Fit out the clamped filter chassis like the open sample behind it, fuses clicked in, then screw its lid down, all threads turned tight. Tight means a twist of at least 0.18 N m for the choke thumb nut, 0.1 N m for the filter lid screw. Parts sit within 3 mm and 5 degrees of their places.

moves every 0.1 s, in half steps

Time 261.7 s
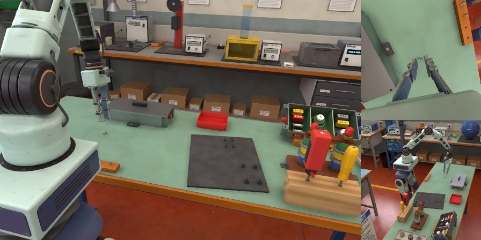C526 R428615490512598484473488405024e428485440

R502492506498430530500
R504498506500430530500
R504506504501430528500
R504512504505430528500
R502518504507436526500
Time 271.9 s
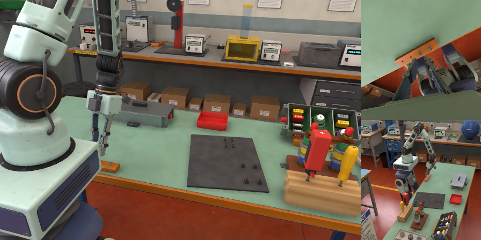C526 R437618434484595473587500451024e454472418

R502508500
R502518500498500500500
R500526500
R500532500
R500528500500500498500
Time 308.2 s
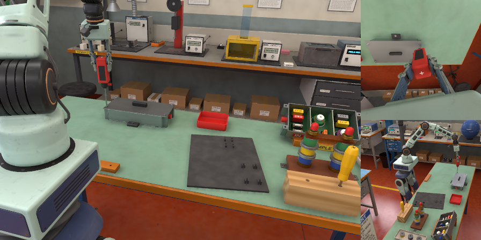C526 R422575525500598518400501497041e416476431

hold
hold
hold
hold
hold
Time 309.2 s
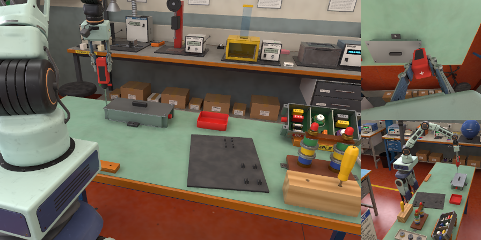C526 R422575525500598518400501497041e416476431

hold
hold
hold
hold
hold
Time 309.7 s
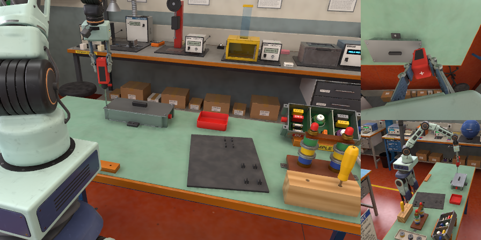C526 R422575525500598518400501495041e416476431

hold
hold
R500510500
R500500500e490502499
R500498500498502500500e492502500
R498498500500500500500
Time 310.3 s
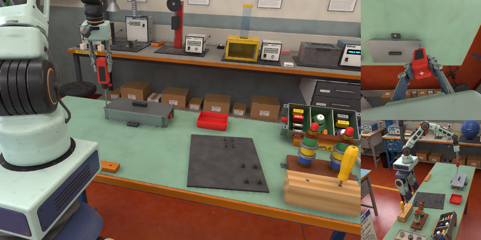C526 R422575525500598517400501495041e415476430

hold
hold
R500484500
R500468502
R503446512
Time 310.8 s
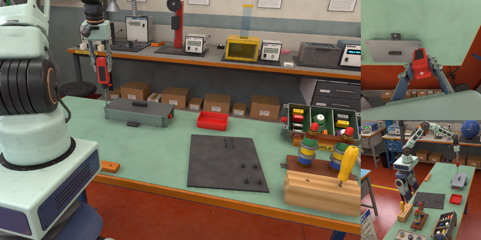C526 R422575525500599517400501495041e415476430

R507436524
R513454547
R518464569500502500500
R518476573
R518488569502502500500
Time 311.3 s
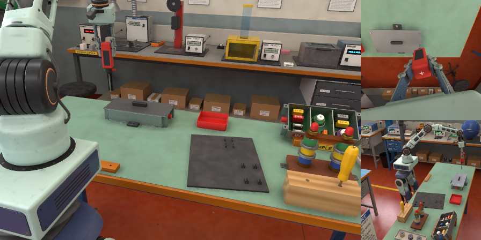C526 R425561538500599516400501497041e418484440

R515508561
R513528551
R508538534
R503536518
R500524506
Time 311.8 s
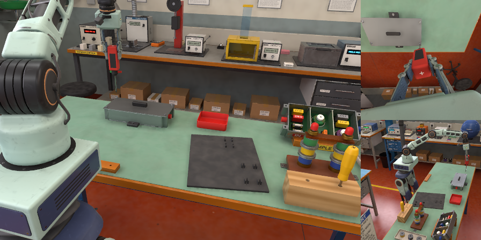C526 R428569550501599517400501497041e421498450

R500516500
R500506498
hold
hold
R500502500
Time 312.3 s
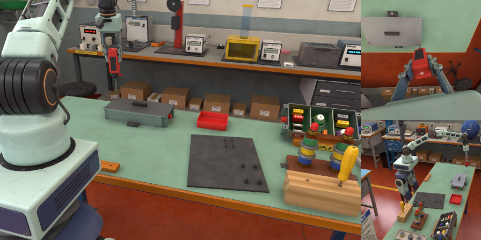C526 R428571550501598517400501497041e421498450

R500508500
R500514500
R500516498
R498518498
R498520500
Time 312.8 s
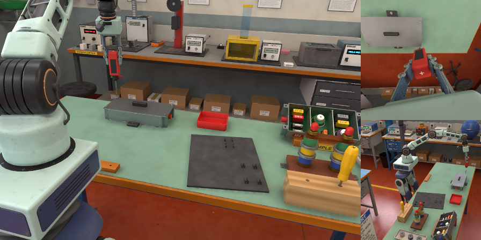C526 R428574550501598518400501497041e421499450

R498528500
R500534502
hold
hold
hold
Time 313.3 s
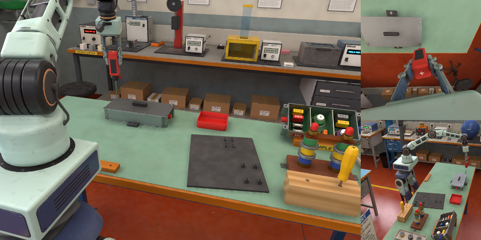C526 R428574550501598518400501497041e421499451

R498534502
hold
hold
hold
hold
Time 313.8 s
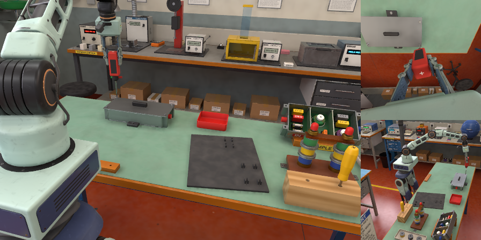C526 R428574550501598518400502497041e420499451

R500532502
hold
hold
hold
hold
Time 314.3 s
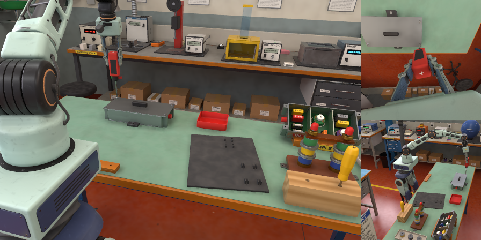C526 R428575550501598518400501497041e421499450

hold
hold
hold
hold
hold
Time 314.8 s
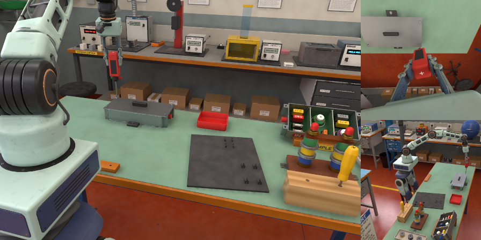C526 R428575550501598518400501497041e421499450

hold
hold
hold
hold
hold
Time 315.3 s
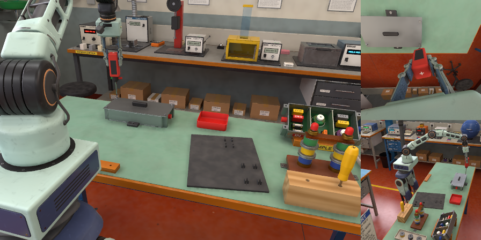C526 R428575550501598518400501497041e421499450

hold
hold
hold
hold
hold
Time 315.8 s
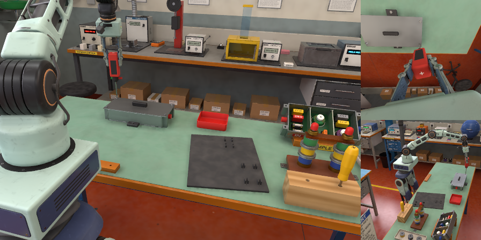C526 R428575550501598518400501495041e421499450

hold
R500510502
R498500502
R500498500498502500500
R500496500500500500500
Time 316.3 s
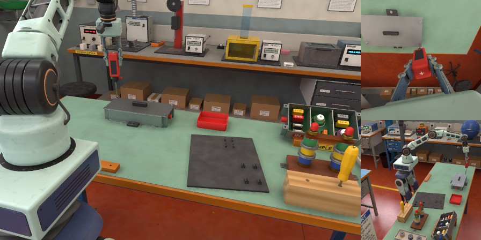C526 R428575550501598517400502495041e421499450

hold
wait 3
R500480498
R502462496
R515438487
R533428474
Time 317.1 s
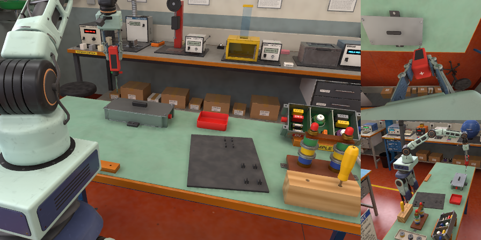C526 R430566548501598518400502495041e421497449

R556462463
R572484456
R589488449
R596488453
R602492461498502500500
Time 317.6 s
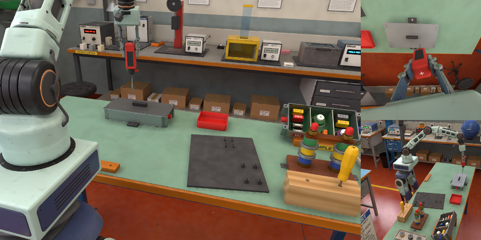C526 R452562536500598518400501495041e430484440

R604492468e538492490
R605492476e538502496
R605492484
R606492492500502498500
R604494498
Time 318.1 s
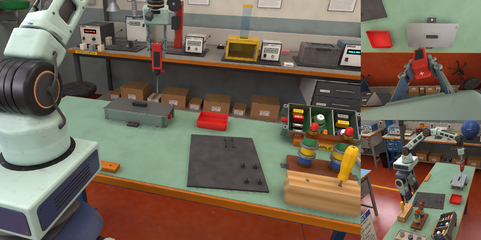C526 R478560532501599517400501496041e442486440

R586508501
R570522504
R544536506
R524542503
R508534502
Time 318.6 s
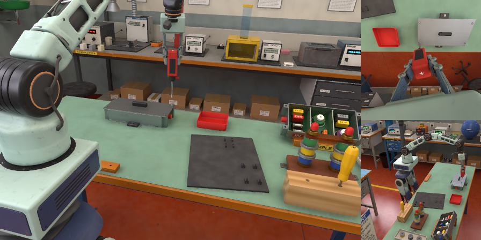C526 R495569533501599517400502497041e452495444

R502522500
R500508500
hold
hold
hold
R500502500502500500500
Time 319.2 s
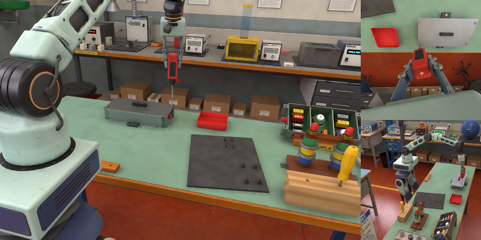C526 R495571533501599517400502497041e452496444

R500506500
R500512500502500502500
R500516500
R500520498
R498520500
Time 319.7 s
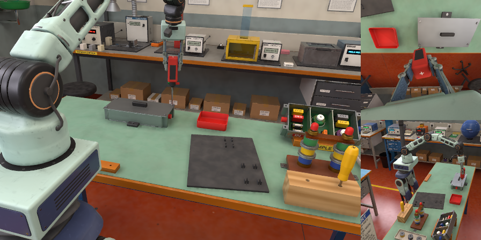C526 R495574532501598518400501497041e452496444

R498524500
R500530502
hold
hold
hold
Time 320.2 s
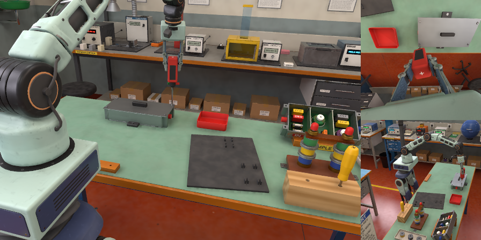C526 R495574532501598518400502497041e452496444

hold
R500530504
hold
hold
hold
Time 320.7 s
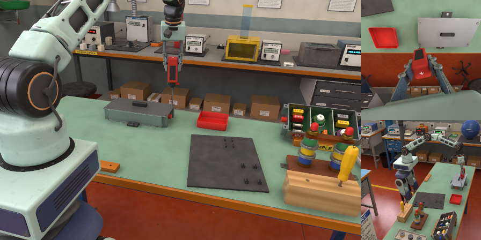C526 R495575532501598518400502497041e452496444

hold
hold
hold
hold
hold
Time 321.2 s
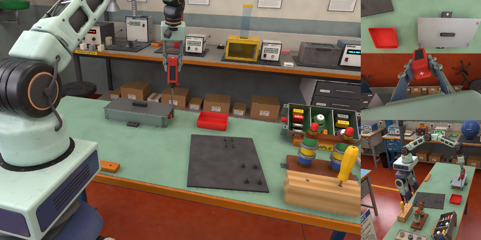C526 R495575532501598518400501497041e452496444

hold
hold
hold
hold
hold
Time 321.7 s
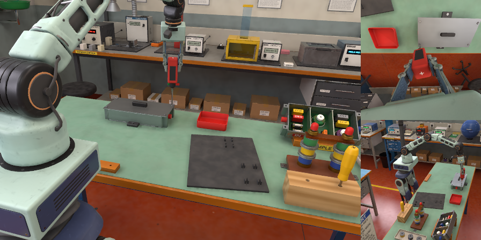C526 R495575532501598518400501497041e452496444

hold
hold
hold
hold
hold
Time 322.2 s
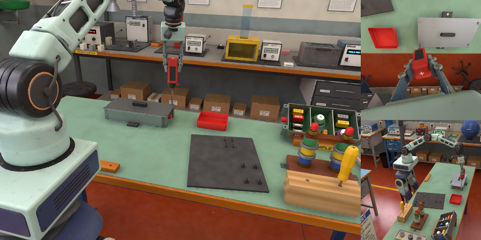C526 R495575532501598518400501496041e452496444

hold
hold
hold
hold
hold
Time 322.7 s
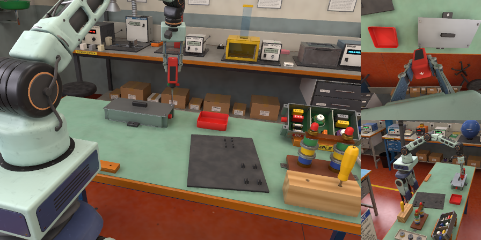C526 R495575532501598518400502495041e452496444

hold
R500508502
R500498502
R500496502502502500500
R500496502502500500500
hold
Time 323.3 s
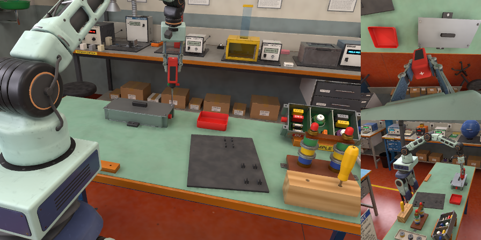C526 R495575532500598518400501495041e452496444

hold
R500478500
R502458498
R509426487502506502500
R520414467500512502500
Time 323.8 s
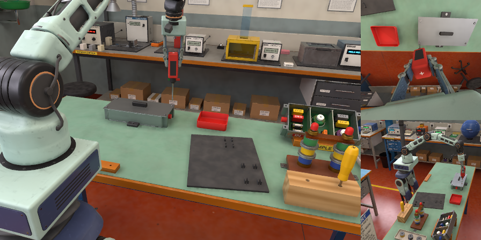C526 R495570533500598519400501495041e453494442

R537436450496520502500
R551456433494526502500
R560474419496532502500
R563488413496534502500
R565494412496534502500
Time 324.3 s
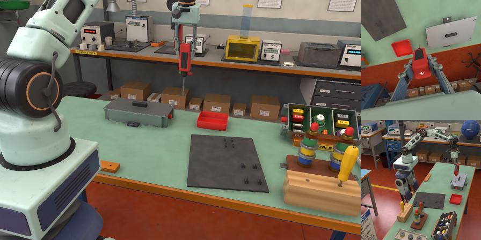C526 R508557516502599516402499519041e455483432

R565496412496534502500
R567496408496536500500e505480474
R565494410496536500500e505484478
R565494412496538500500
R565494412496536500500
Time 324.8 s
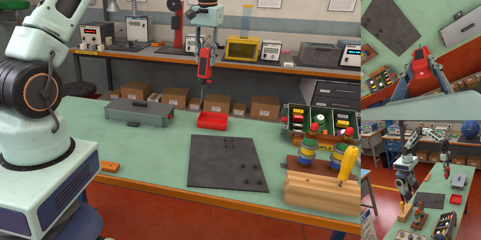C526 R526556491505599512413499550041e457478424

R565494410496534500500
R565494410498536500500
R565494412498536500500
R567494410498536498500
R565496412498536498500
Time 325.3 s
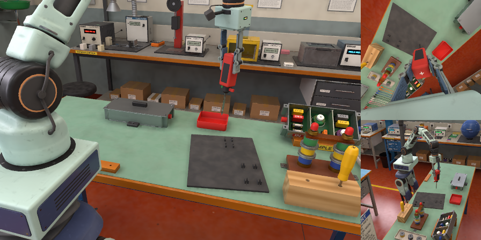C526 R545555465508599507438500578041e462476418

R565494412498536498500
R567494410498536498500
R567494410498536496500
R567496410498536496500
R565494412500536498500
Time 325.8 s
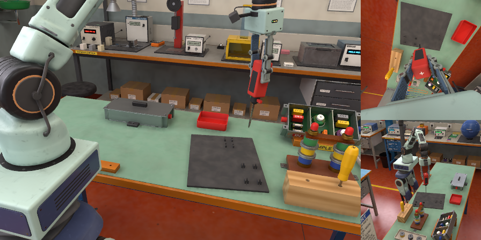C526 R563554440512599502468502595041e471478414

R566494414500536498500
R565494412500536496500
R565494410500536494500
R565496412500534494500
R564504417502534496500
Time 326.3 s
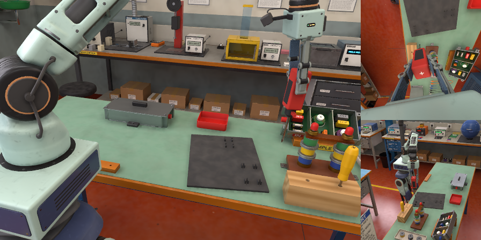C526 R581553416515599498501502600041e484485408

R560514423502532496500
R550534431500526494500
R535554450500520496500
R520558469500514496500
R511552485
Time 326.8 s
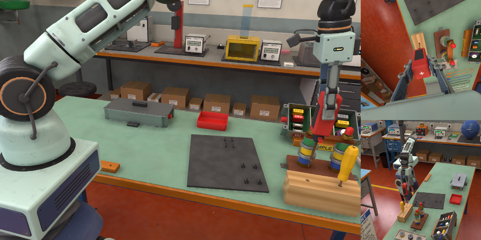C526 R593562401517599496523500597041e493493403

R502536496
R500522500e503510512
R498508502500500500500e501506510
hold
hold
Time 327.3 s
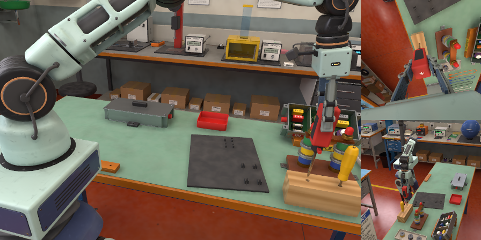C526 R594570400517598495524500597041e494495404

hold
R502506498
R502514498
R502522498
R500524500
